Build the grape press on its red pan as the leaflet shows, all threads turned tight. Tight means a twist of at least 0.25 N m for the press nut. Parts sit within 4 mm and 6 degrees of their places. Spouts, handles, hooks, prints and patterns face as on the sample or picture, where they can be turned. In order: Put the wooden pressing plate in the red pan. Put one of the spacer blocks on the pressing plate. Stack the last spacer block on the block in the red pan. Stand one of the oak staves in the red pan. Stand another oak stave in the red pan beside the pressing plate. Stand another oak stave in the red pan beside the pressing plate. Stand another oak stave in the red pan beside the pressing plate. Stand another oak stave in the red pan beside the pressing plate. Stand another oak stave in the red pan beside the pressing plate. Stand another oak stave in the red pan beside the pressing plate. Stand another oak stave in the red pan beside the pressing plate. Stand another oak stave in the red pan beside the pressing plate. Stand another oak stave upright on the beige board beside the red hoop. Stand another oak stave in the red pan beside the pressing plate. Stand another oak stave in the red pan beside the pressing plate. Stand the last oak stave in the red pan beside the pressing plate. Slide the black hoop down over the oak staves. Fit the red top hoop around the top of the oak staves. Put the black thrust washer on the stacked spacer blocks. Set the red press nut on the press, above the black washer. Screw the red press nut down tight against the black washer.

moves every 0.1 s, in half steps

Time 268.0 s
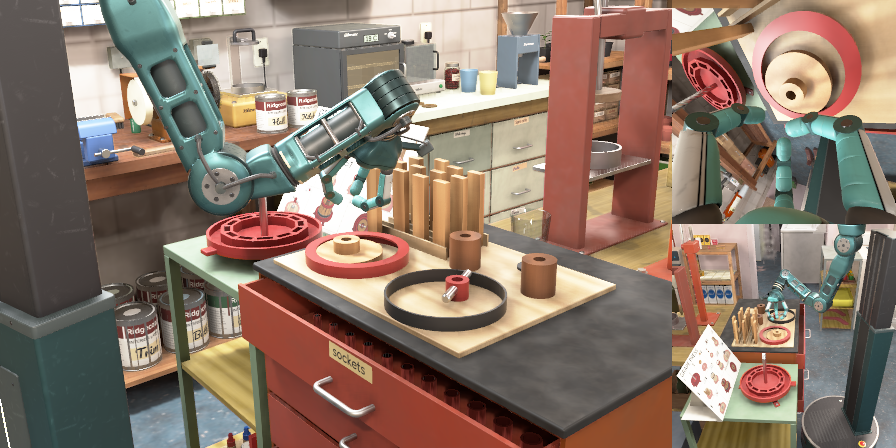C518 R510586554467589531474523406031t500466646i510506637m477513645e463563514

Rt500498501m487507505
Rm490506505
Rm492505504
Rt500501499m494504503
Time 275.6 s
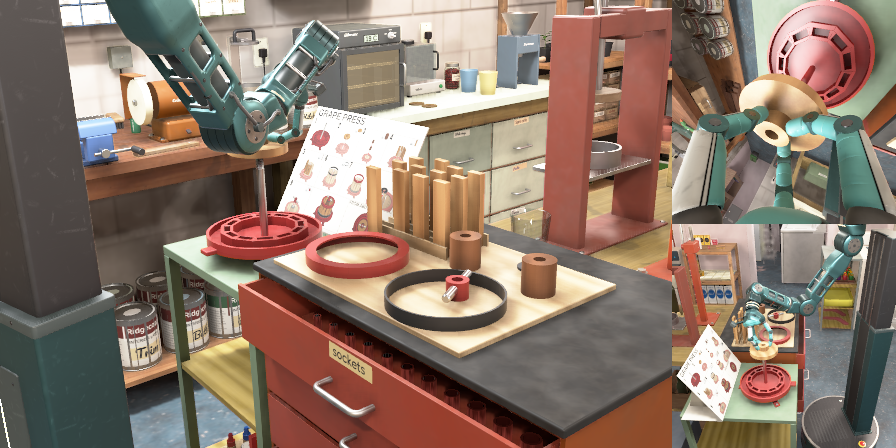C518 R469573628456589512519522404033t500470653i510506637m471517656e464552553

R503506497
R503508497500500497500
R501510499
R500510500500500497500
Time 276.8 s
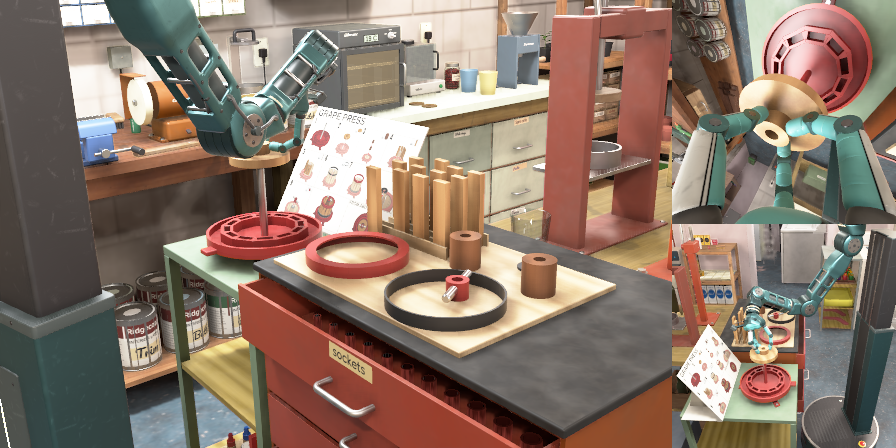C518 R469578628458590512519522404033t500470653i510506637m471517656e463553552

R500534500
R499554499
R500566500
R499574501
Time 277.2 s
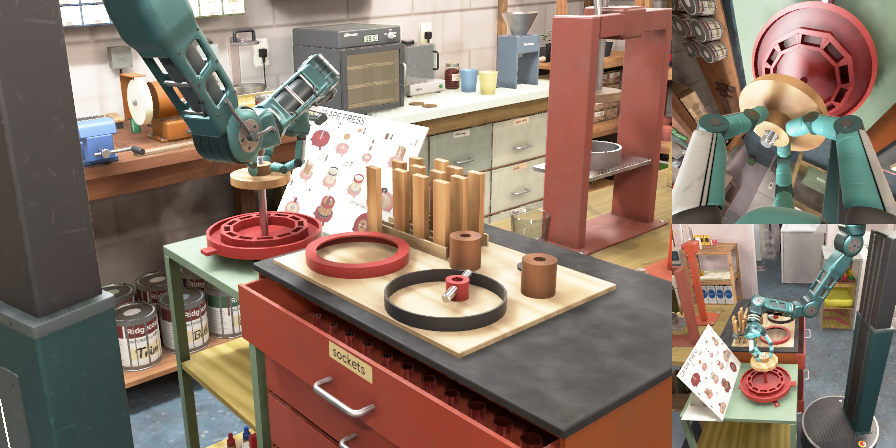C518 R469590627458590512519522404033t500470653i510506637m471517656e462554550

R499574501
R499574501
R500576500
R499574501
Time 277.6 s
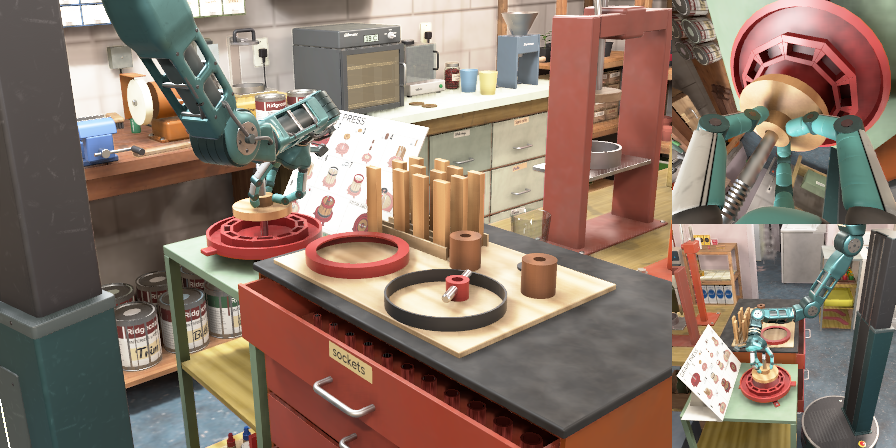C518 R469607628458590512519522404033t500471653i510506637m471517656e461555549

R499570501
R499556501t500495500
R499538501t500491500
R499518501t500490499
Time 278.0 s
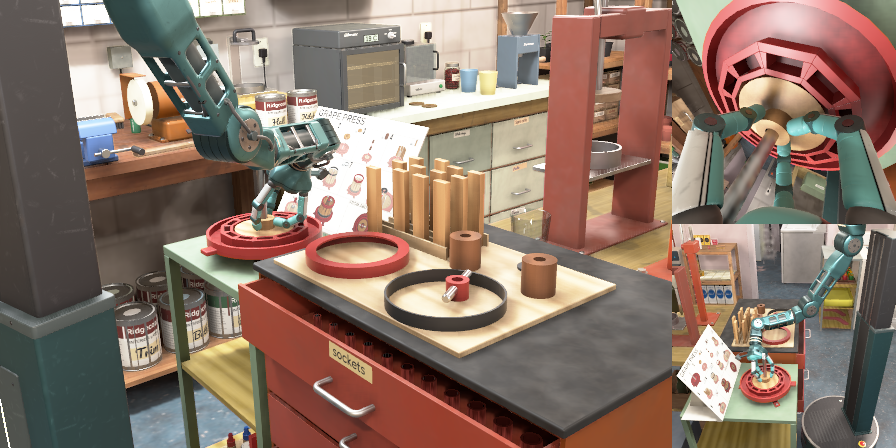C518 R469618627457590512519522404036t500464653i511506637m474515655e461554550

R501504504t500495499i498499499m510494496
Rt500502500m509494497
Rt500505500m509494497
Rt500495500i500500501m491505500
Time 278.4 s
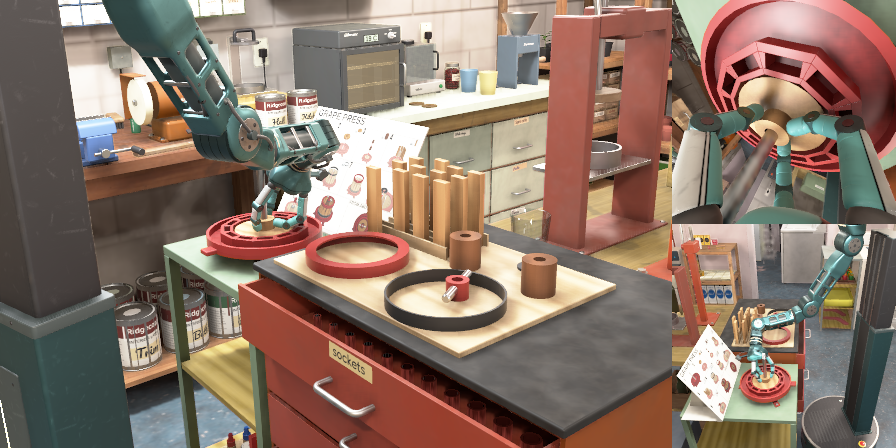C518 R469618627457590512520522404036t500464652i511506637m474515655e462554550

Rt500493500i500500501m487507500
Ri501500500m487507500
Ri500500499m491505499
Rm499500500
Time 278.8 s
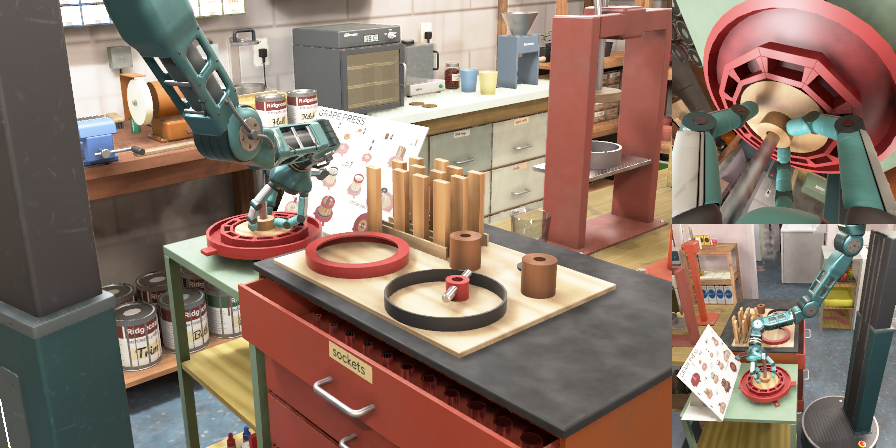C518 R469618628458590512519522404051t500457652i511506637m460523655e462554551

R500500497m504498500
hold
Rm502499498
Rm500500498
hold
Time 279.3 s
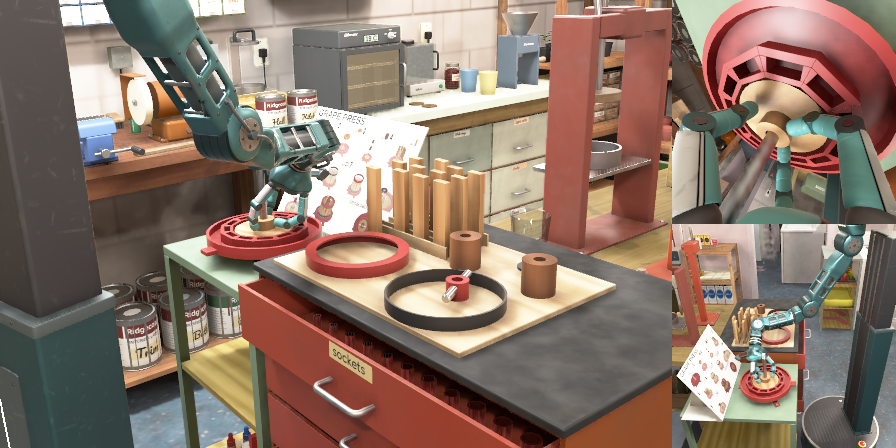C518 R469618628458590512519522404048t500457652i511506637m464521653e462554550

hold
R500486500
R500470500
R500450500
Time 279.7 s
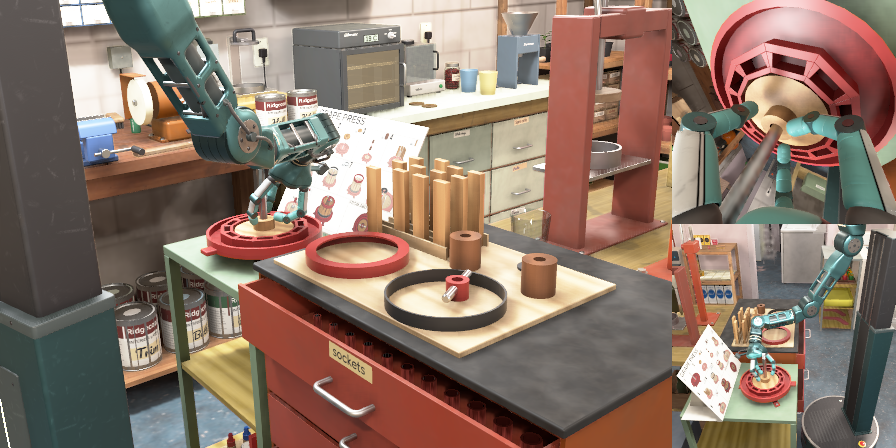C518 R469614628458590512519522404048t500457652i511506637m464521653e461555550

R500438500
R500444500
R500460500
R500480500
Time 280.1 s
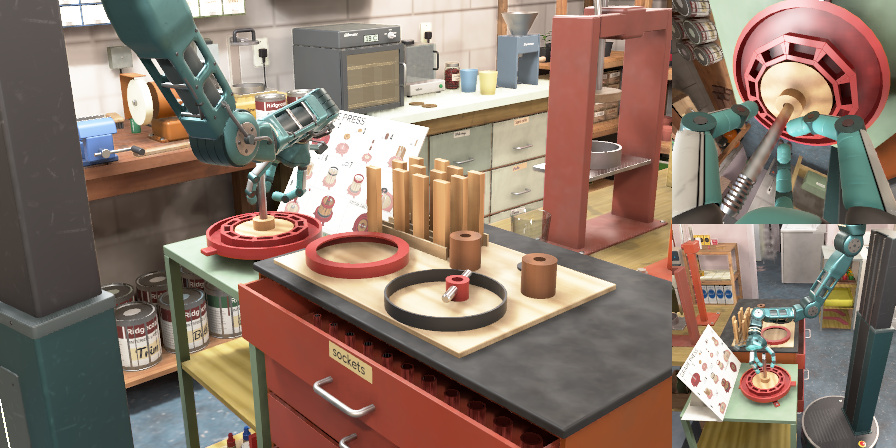C518 R469604628458590512519522404048t500457652i511506637m464521653e460555549

hold
hold
Ri501500501m499500500
Rt500494502i507504507m494503501
Rt500481504i526515517m483510503
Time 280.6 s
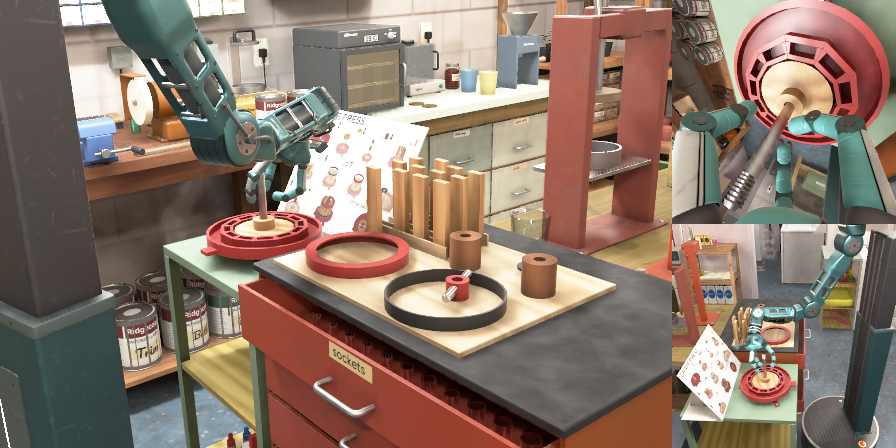C518 R469603628458590512519522404056t500453653i515509642m460523654e461555549

Rt500468502i548527517m472516501
Rt500470499i549528508m471517498
Rt500479497i536521499m480512497
Rt500489497i519511496
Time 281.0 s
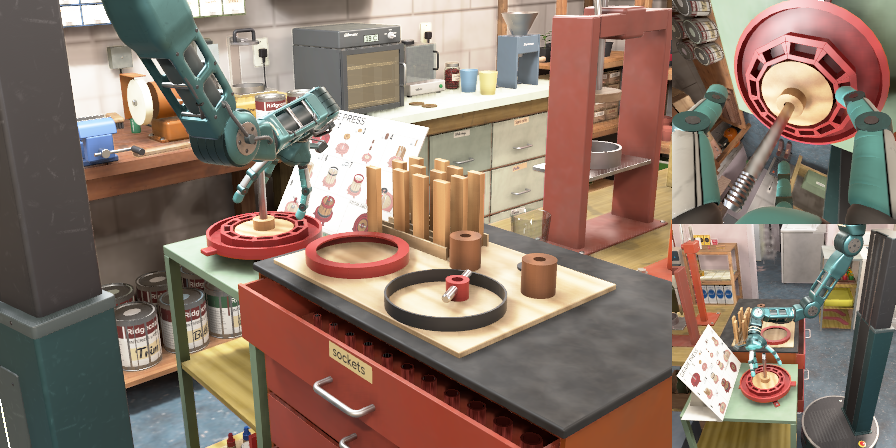C518 R469603628458590512519522404144t500419654i568539654m429541653e461555549

hold
hold
hold
R500482500t500506500i498499499m502499499
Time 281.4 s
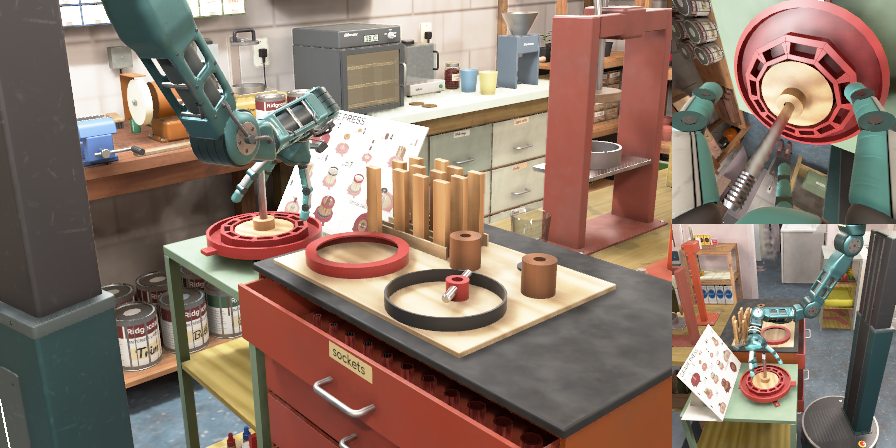C518 R469603628458590512519522404148t500416652i572542653m427542653e461555549

R500458500t500514501i493496500m507496500
R500432500496506498500t500513500i490494500m510494500
R502416493492512497500t500509500i490494500m510494500
R517428465489520497500t500505500i491495500m509495500
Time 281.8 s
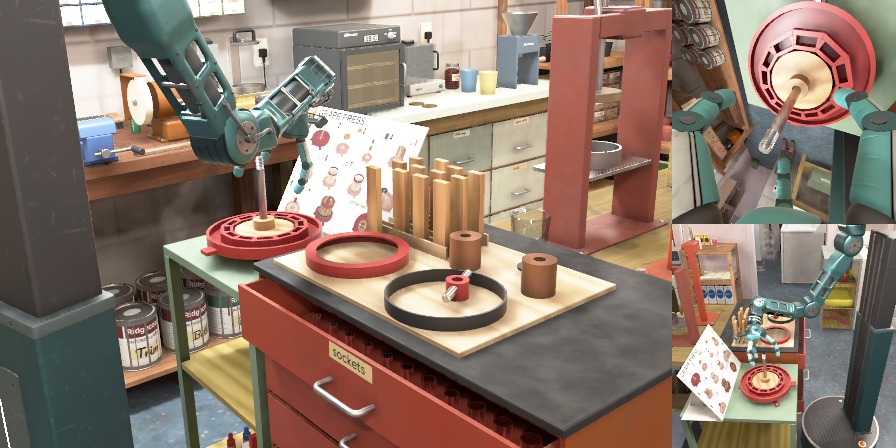C518 R469590627460591512515519403125t500430653i562536653m438536653e460555549

R536452435487524495500t500504500i491495500m509495500
R548480413487524495500t500504500i491495500m509495500
R554498405487522495500t500505500i491495500m509495500
R557508402489522497500t500507500i491495500m509495500
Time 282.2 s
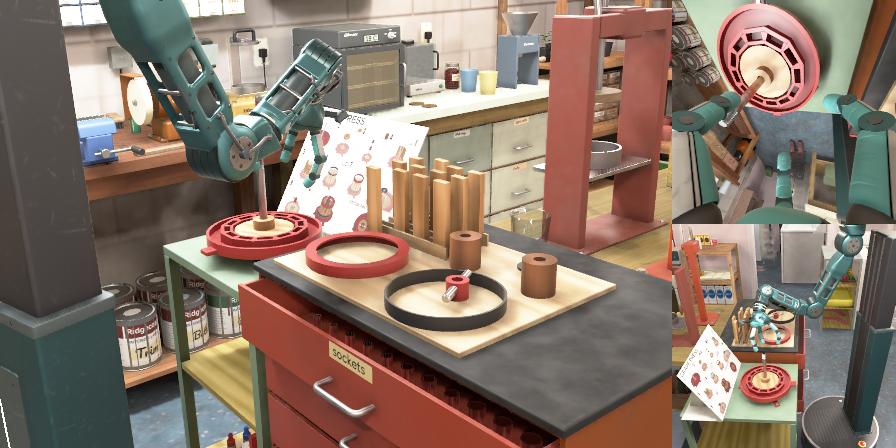C518 R480584608465593511496510401103t500437653i550529653m450529653e460559541

R556508404489522497500t500508500i490494500m509495500
R554508402487522495500t500508500i490494500m510494500
R554508402489520494500t500508500i490494500m510494500
R556508404489520494500t500508500i496497500m504497500
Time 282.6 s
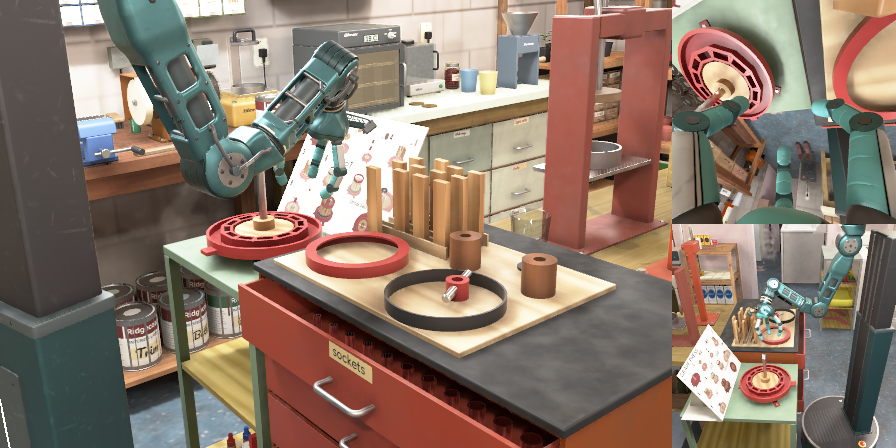C518 R492586587470595509480503402078t500447653i538522653m461522653e459562530

R556508404489522494500t500508500i496498500m504498500
R556508404489522494500t500506500i499499500m501499500
R556506404492522494500t500507499i488493497m513493497
R554506402492522494500t500502500i499499500m502499500
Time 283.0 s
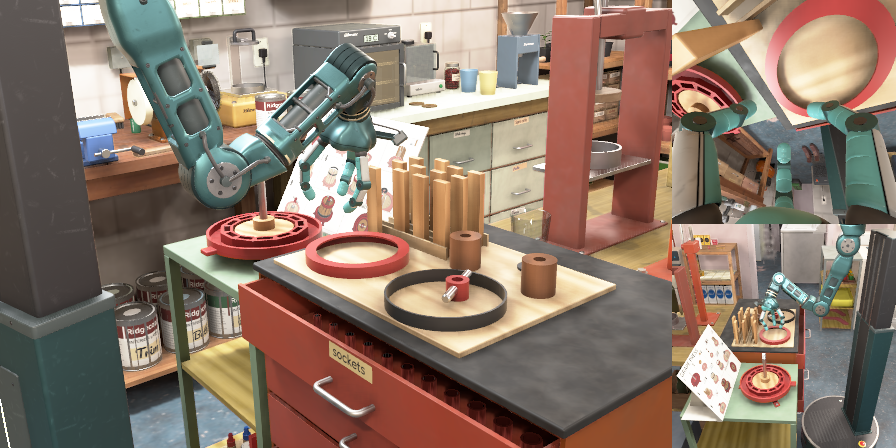C518 R504587566476597508464499407062t500456652i532518652m468518652e459564523

R554506402490522492500t500504499i498499499m503498499
R554508405490522492500t500502500i505503501m495503501
R554508405492524494500
R556508404492524494500
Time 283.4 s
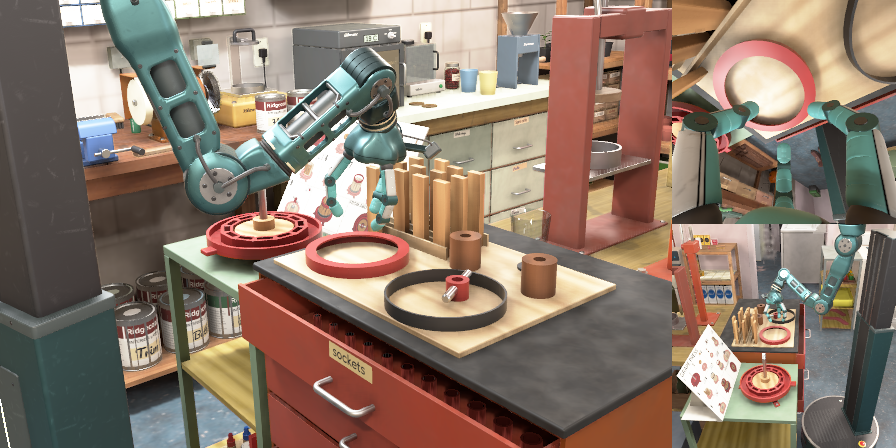C518 R516589545481598506448495415065t500458652i535520652m465520653e461564517

R556506404492522494500
R558506407492522494500
R562506411493524493500
R573506420493526493500
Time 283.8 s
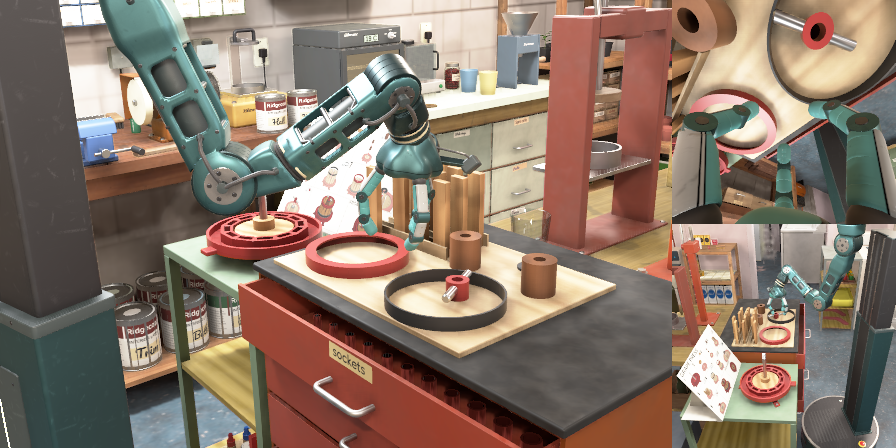C518 R529590525487599505433494426066t500458652i536521653m464521653e465563512

R585506433492526491500
R597506452492526491500
R605506470495526491500
R610506487496526490500
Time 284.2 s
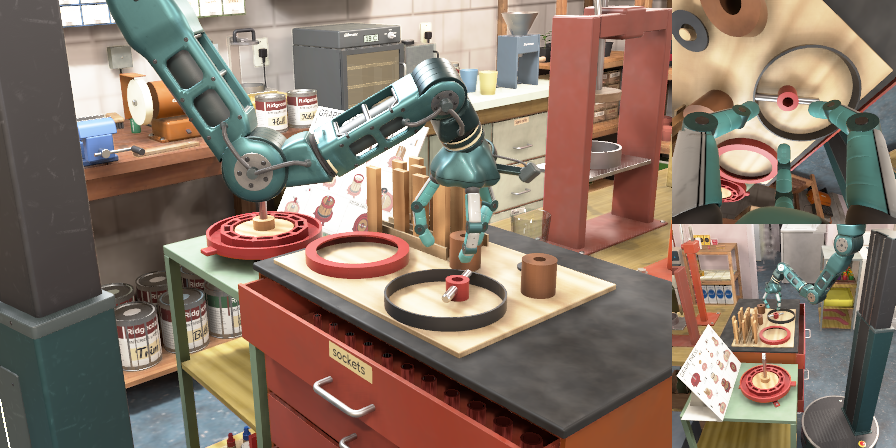C518 R551592515492600503420495440066t500458652i536521653m464521653e477557508

R611504497496524490500
R609504504495522491500
R603502506498522491500
R582502507498518491500
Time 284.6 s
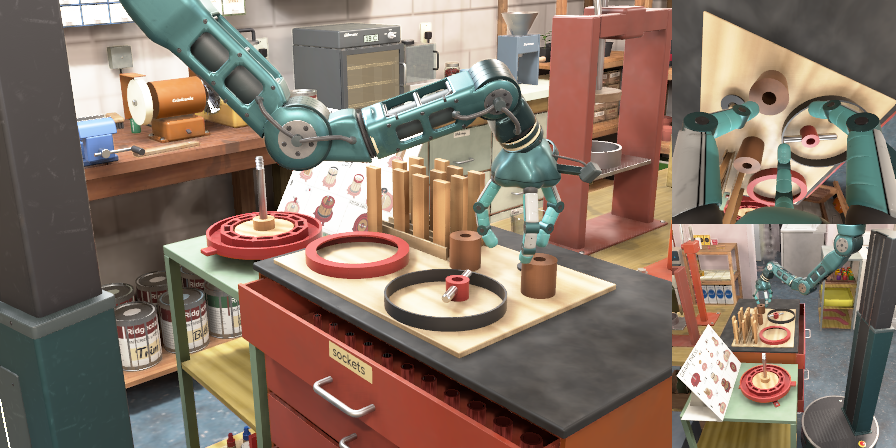C518 R571593515497600501412498453066t500458652i536521653m464521653e492547509

R556502506499512493500
R527500506
hold
R500500503
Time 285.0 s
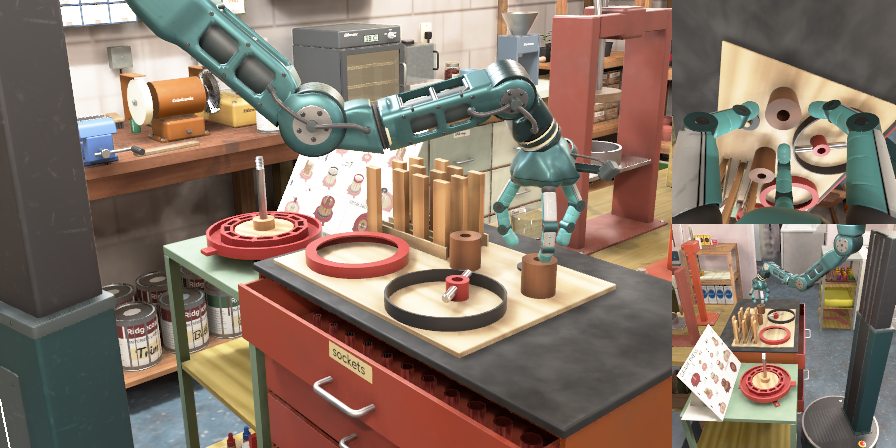C518 R578593516500600500409500458066t500458652i536521653m464521653e497543510

hold
hold
hold
R500514500
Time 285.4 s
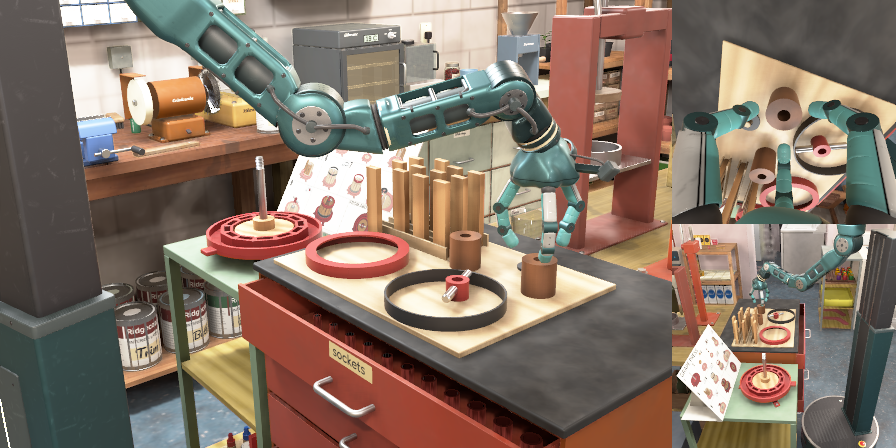C518 R578593516500600500409500458066t500458652i536521653m464521653e497543510

R500528500
R499534501
R501532501
R500520500
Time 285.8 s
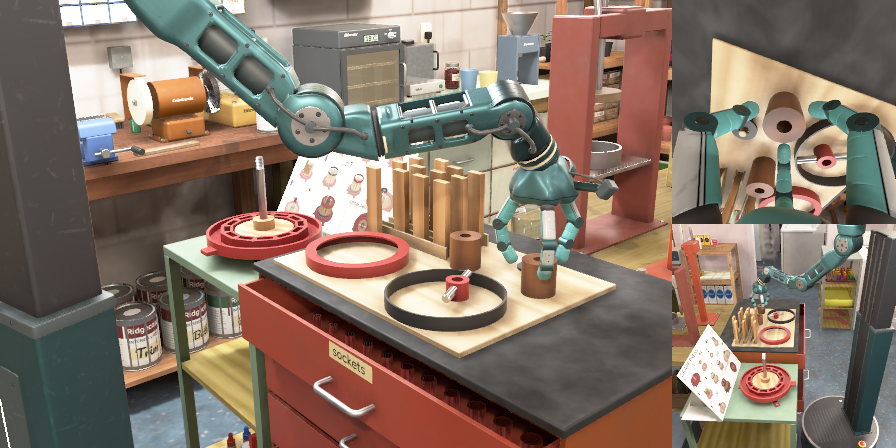C518 R578600516500600500409500458066t500458652i536521653m464521653e496543510

R500506500
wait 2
Rt500505500i496497500m505497500
hold
Rt500505500i496497500m505497500
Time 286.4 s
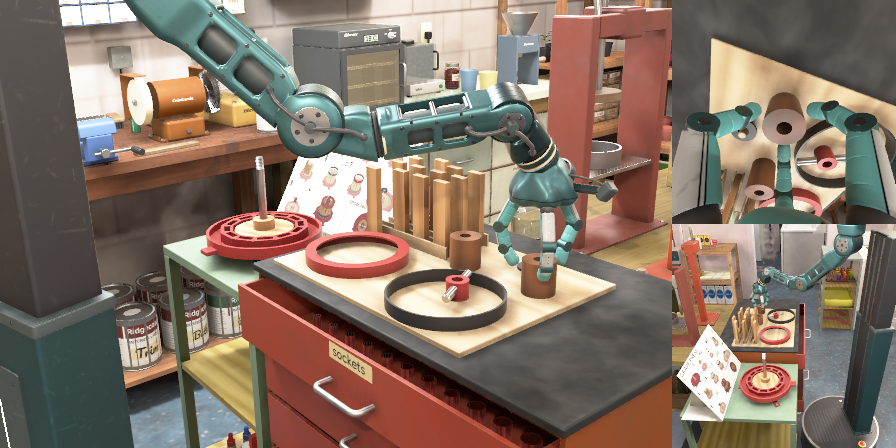C518 R578600516500600501409500458059t500462652i533519653m467519653e496543510

Rt500505500i495497500m505497500
R500500500t500505500m505497500
Rt500505500i496497500m505497500
Rt500505500i495497500m505497500
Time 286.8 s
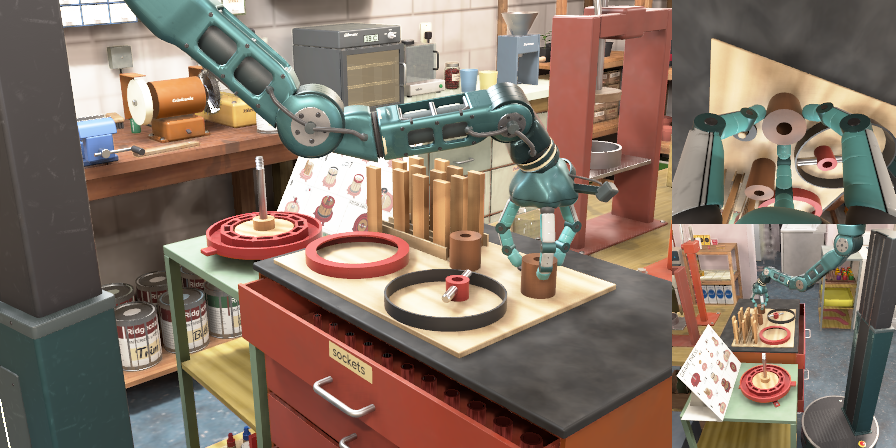C518 R578600516500600500409500458049t500467652i529517653m472516653e496543510

Rt500502500i496498499m504498499
Rt500507497i490494496m510494496
Rt500512495i484491493m516491493
R500490500t500513495i483490493m517490492
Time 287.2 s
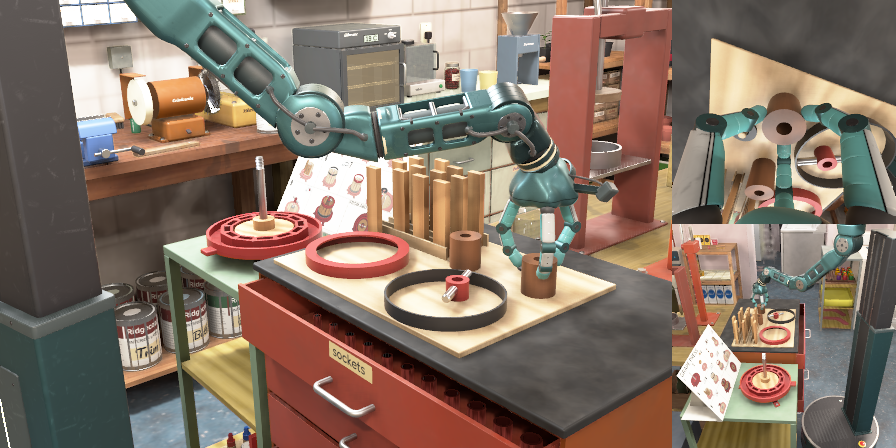C518 R578600516500600500409500458046t500468652i528516652m473515653e496543510

R500470500
R487452504500494500500
R464440508499484501500m516491493
R437446514499476501500
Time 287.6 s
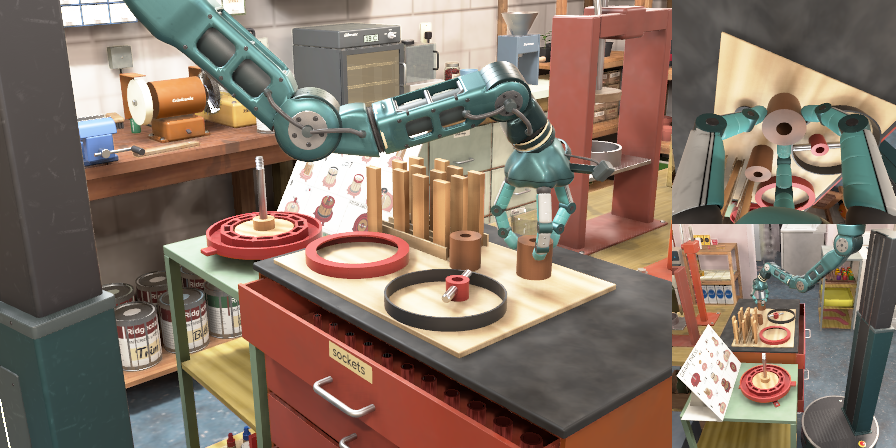C518 R575591517500600500412500453045t500469652i527516652m474515652e494545510

R410466520500474500500
R392482527500474500500
R389486533501472501500
R395486542500472503500
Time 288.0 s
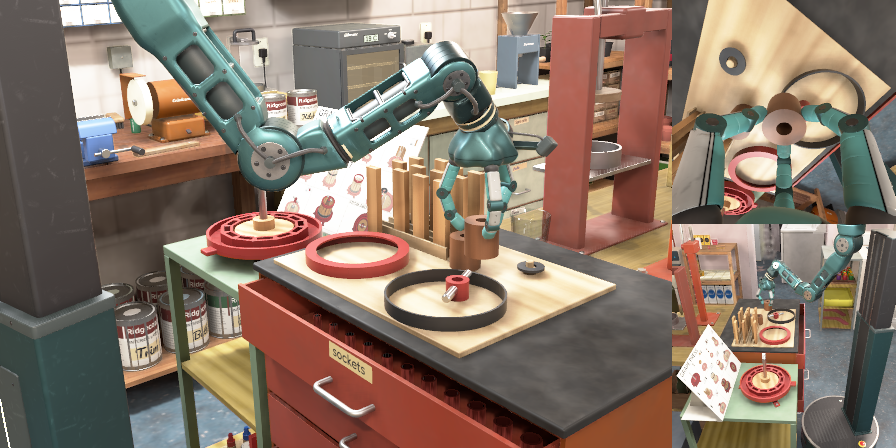C518 R557586521501600500421501439045t500469652i527516652m474515652e480556511

R400486553500472503500
R408484565500472503500
R414484575500472503500
R422484584501472501500
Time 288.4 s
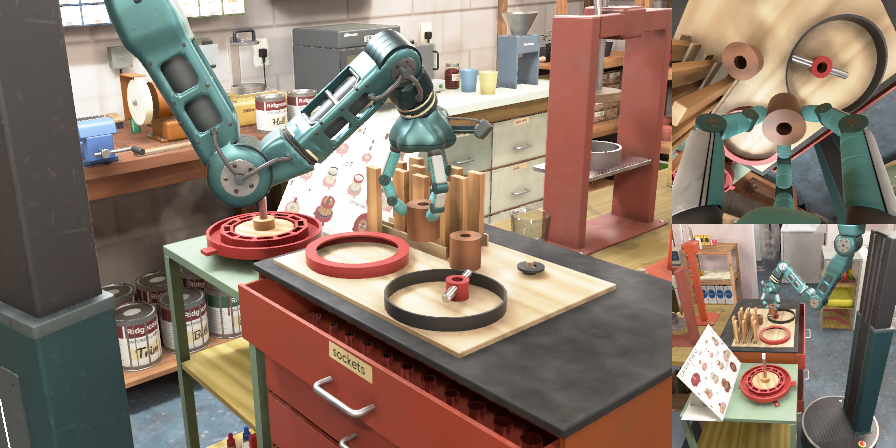C518 R537582533501600499435500424045t500469652i527516652m474515652e469561515

R429484589501474501500
R432484592500474503500
R435484592500474503500
R435484592501474501500
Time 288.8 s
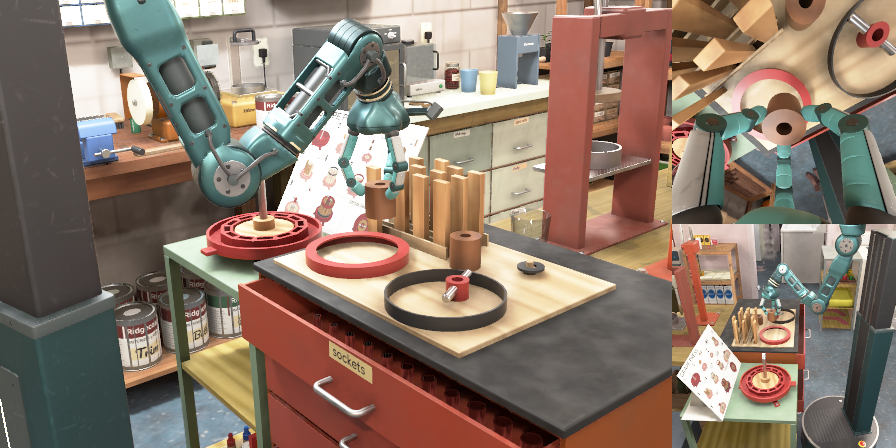C518 R520579554500600499453499412045t500469652i527516652m474515652e463563521

R433482590501474501500
R433482590501474501500
R433482590501474501500
R435484589501474501500
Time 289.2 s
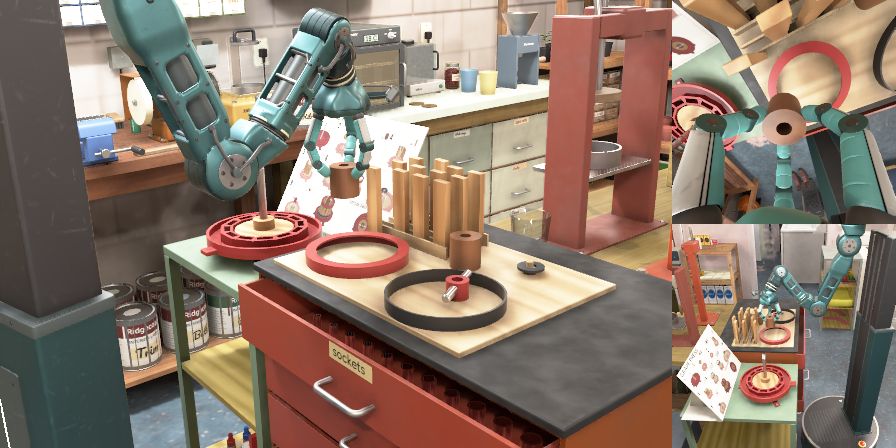C518 R507575571500600499469499405045t500469652i527516652m474515652e461562529

R435484589501474501500
R436482590501474501500
R433482590501474501500
R433482590503474500500
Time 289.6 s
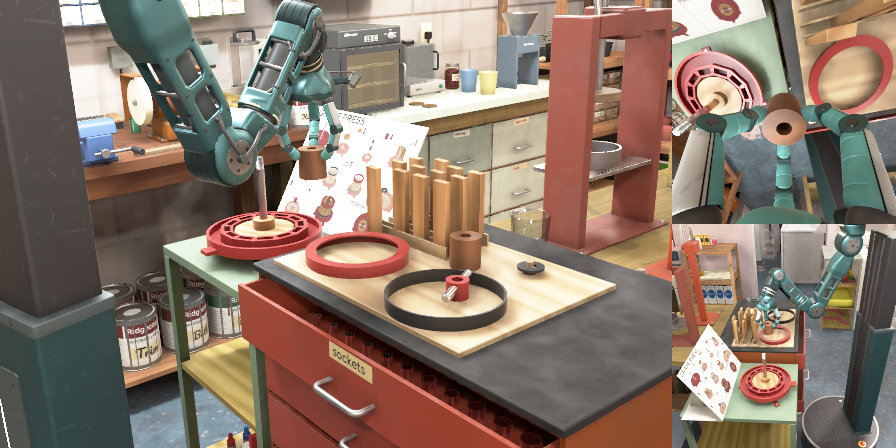C518 R491571593500600499491499400045t500469652i527516652m474515652e459560540

R435482589503474500500
R435482589501474501500
R435482589501474501500
R436484588501476501500
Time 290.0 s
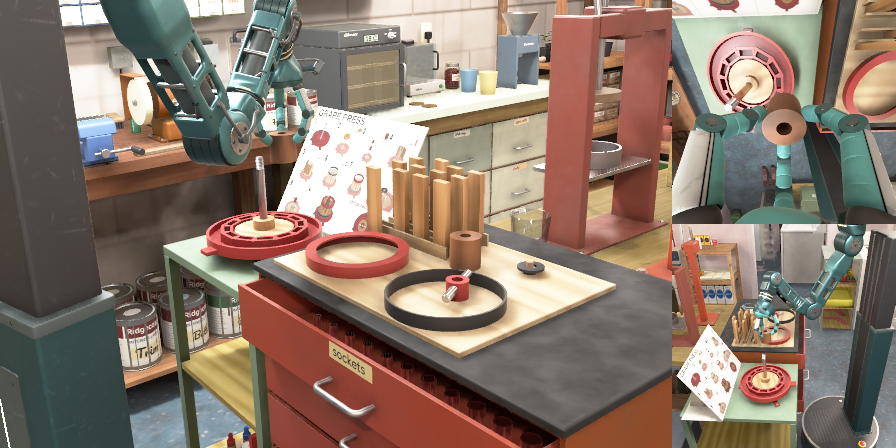C518 R477568612500600499510500401045t500469652i527516652m474515652e457555552

R438484586501476501500
R448492571500480500500
R467506547501486499500
R483514520503492500500
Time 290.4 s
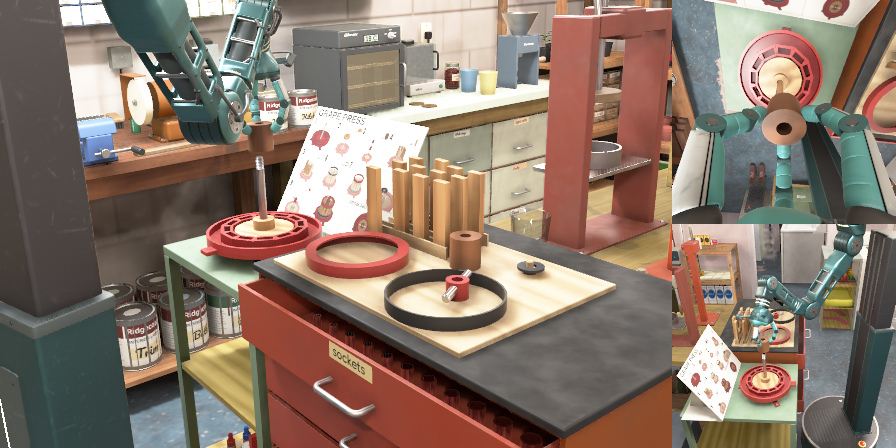C518 R466567627500600499525499403045t500469652i527516652m474515652e453549562

R494508505
R500502500
hold
hold
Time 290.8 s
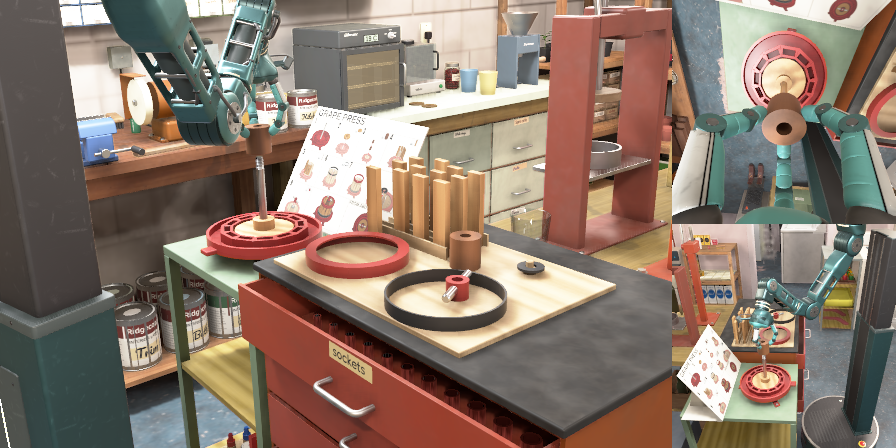C518 R465568628500600500526500403045t500469652i527516652m474515652e453550561

hold
R500502500
R500504497
R500508497
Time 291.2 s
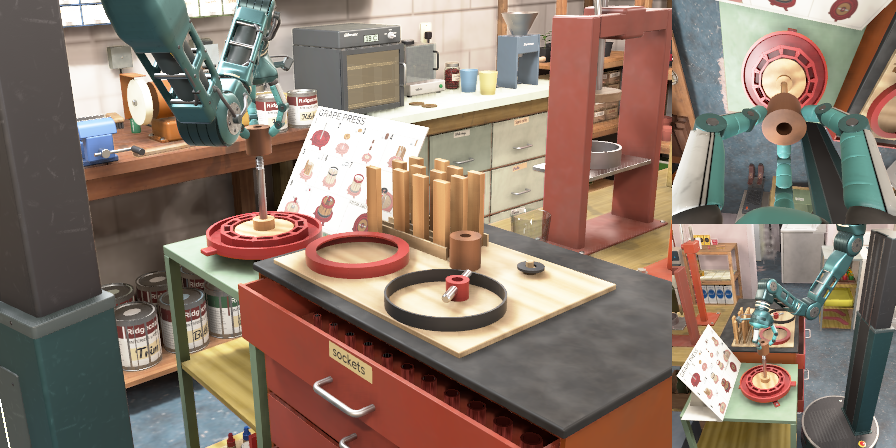C518 R465568628500600500526500403045t500469652i527516652m474515652e453550561

R500510500501500499500
R500510500
R500510500
R500510500
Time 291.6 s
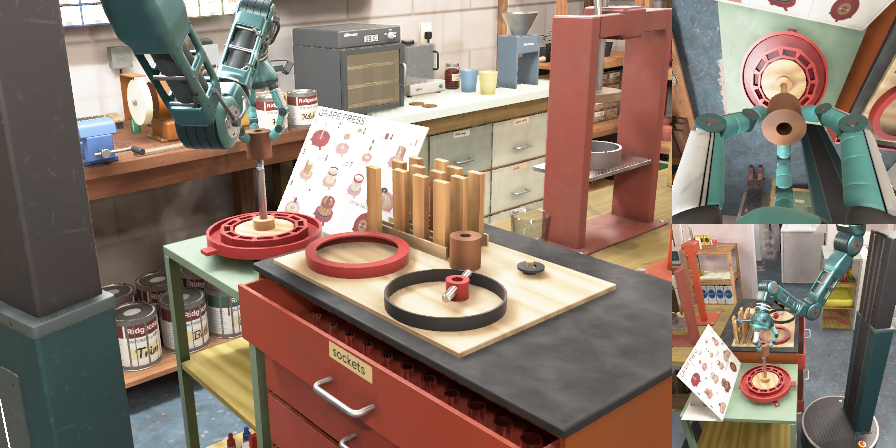C518 R465571628500600501526501403045t500469652i527516652m474515652e453551560

R500510500
R500506500
hold
R500500500
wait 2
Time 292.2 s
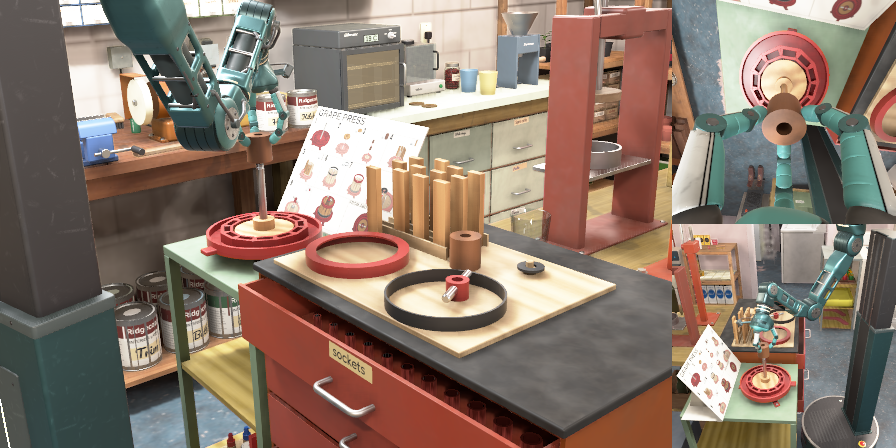C518 R465572628500600501526501403045t500469652i527516652m474515652e452552559

R500514500
R500532500
R500552500
R499566499
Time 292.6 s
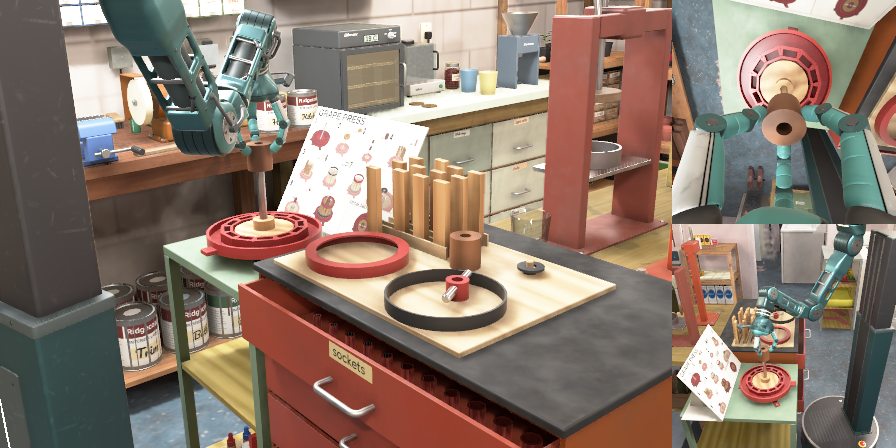C518 R465578628500600501526501403045t500469652i527516652m474515652e451553557

R501574499
R501572499
R500570500
R500568500
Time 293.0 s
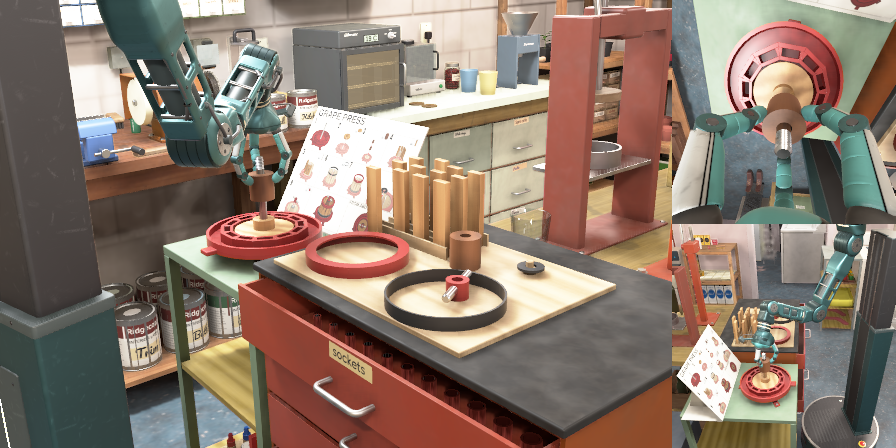C518 R465594628500600500526500403045t500469652i527516652m474515652e450557551

R500554500
R499538499
R500518500
hold
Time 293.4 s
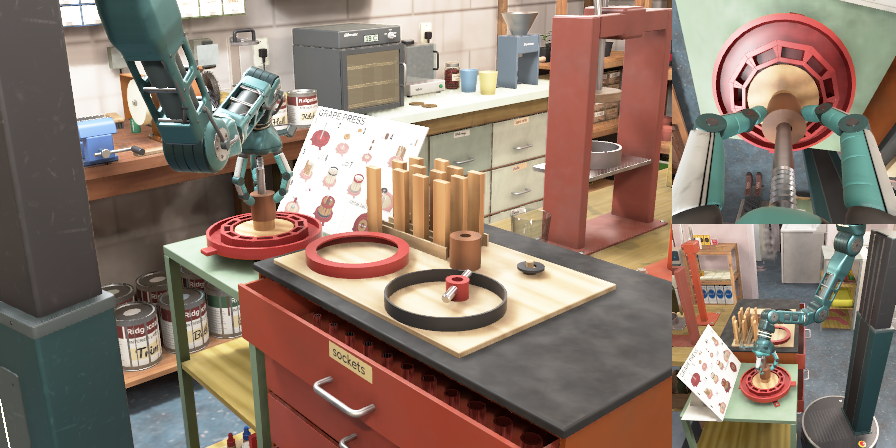C518 R465603628500600500526500403045t500469652i527516652m474515652e449558549

hold
Ri484489493
Rt500509497i488492495m512493495
R500502500t500503499i496497499m504497499
Rt500499500i501500500m499500500
Rt500499500i501501500
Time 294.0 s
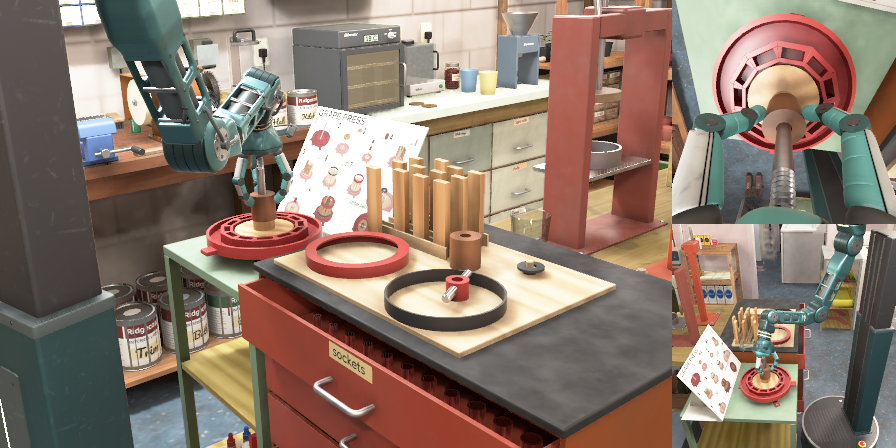C518 R465603628500600501526501403048t500467652i529517652m473516652e449558549

Rt500498500i501501500m499501500
Rt500498500i502501500m498501500
R500498500t500494500i505503500m494503500
R499480499t500493500i506504500m492504500
R500458500500502500500
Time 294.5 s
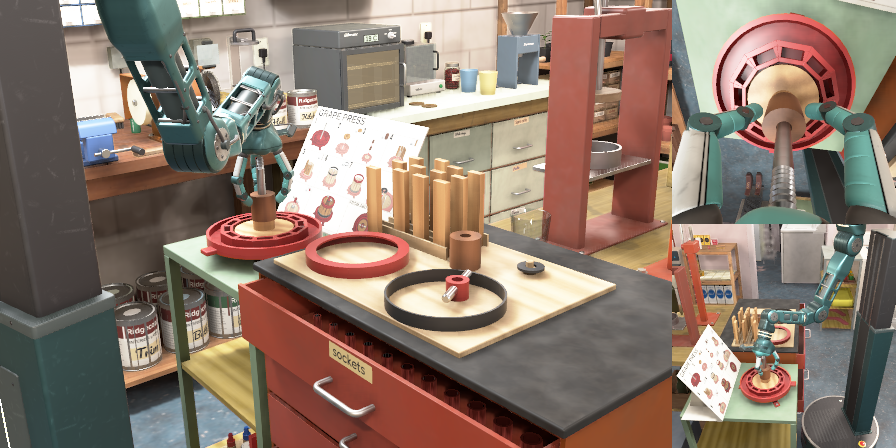C518 R465602628500600501526501403060t500461652i533519653m467519652e449558549

R500430500500506500500
R501408499500510500500t500499500
R512400489500516500500
R527406476499520501500
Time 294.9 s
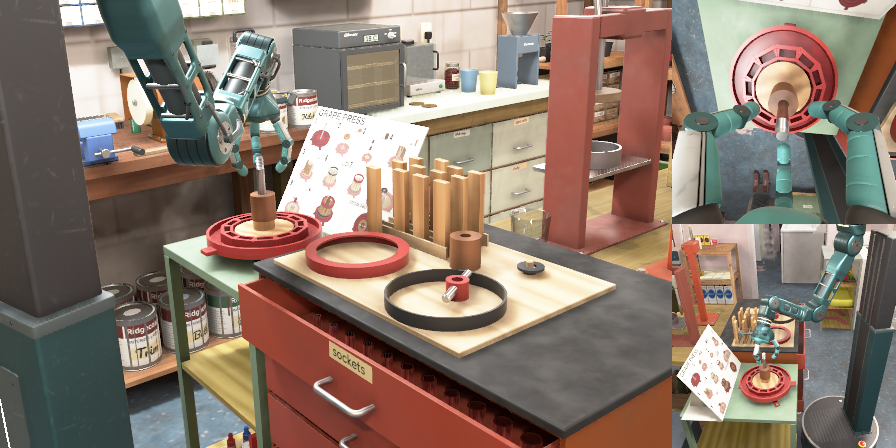C518 R466584627500600501519501402066t500459652i536521653m464521652e450556553

R550432454499522501500
R573464434499522501500
R583484425497520500500
R584490423497518500500
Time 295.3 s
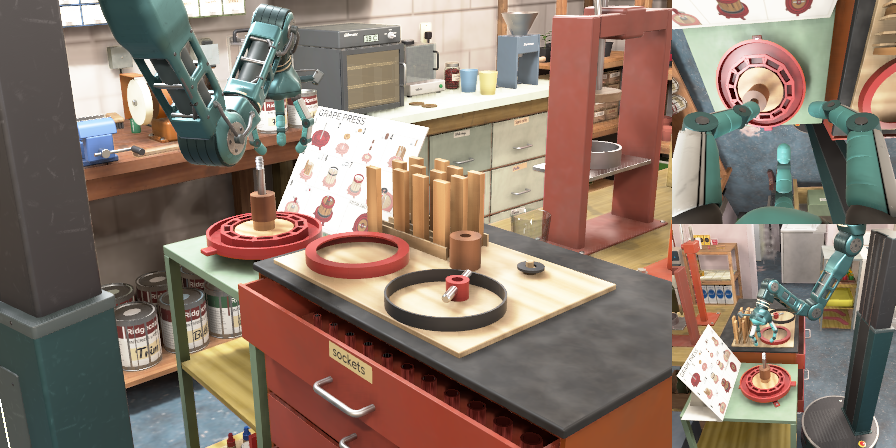C518 R480574615500600501503501400066t500459652i536521653m464521652e456556550

R584492423499518499500
R583492425500518500500
R582492423499518501500
R583490425497518500500
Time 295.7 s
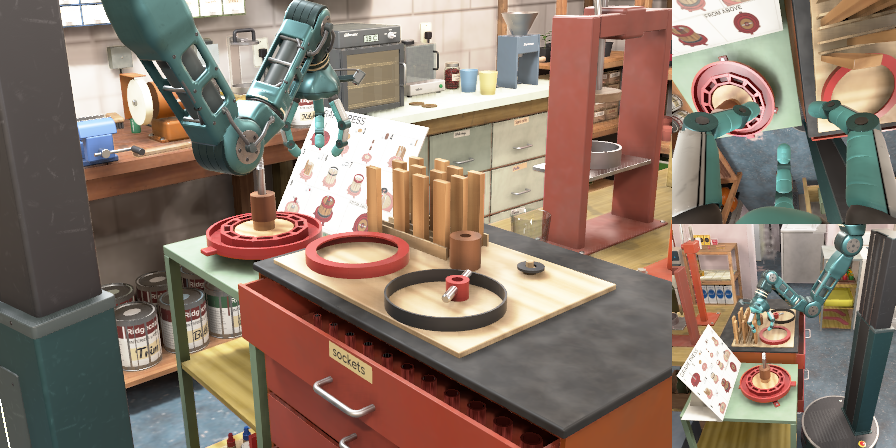C518 R498572598499600501489501401066t500459652i536521653m464521652e463557542

R584490423499518499500
R583490425499518499500
R583492425499520499500
R583492425500520500500
